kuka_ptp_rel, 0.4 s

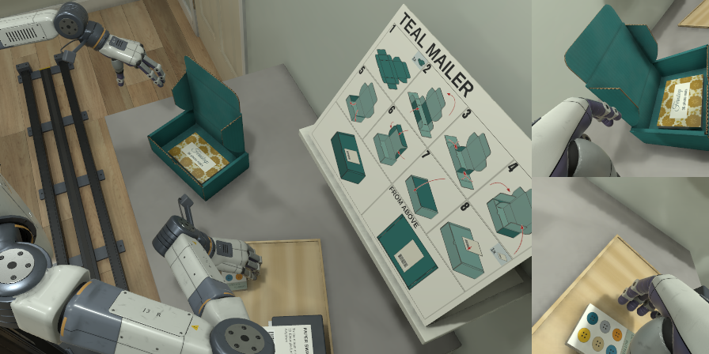R joints 75 61 -114 132 25 -87 121, 412 -277 51, -1 0 -100, 82 -58 0, 80, tips 15 -1 124, 21 94 125, 4 94 125, -13 95 122, -27 92 108. L joints 42 65 -44 108 88 -52 -20, 538 249 178, 11 -13 -98, -64 75 -18, 96, tips 15 12 123, 23 -105 124, 6 -106 126, -10 -41 66, -21 -39 60. Torso joints 747. Base. Camera 170 -659 1096, 37 41 -83, 74 -67 0

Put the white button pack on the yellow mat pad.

R: PTP_REL {A1 -1.57, A2 -1.81, A3 -2.37, A4 -2.90, A5 -2.53, A6 1.99, A7 2.32}
R: GRIP(79.9)
L: PTP_REL {A1 0.13, A2 -0.03, A3 0.02, A4 0.02, A5 -0.01, A6 -0.14, A7 0.10}
SET_torso({t1 -1.0})
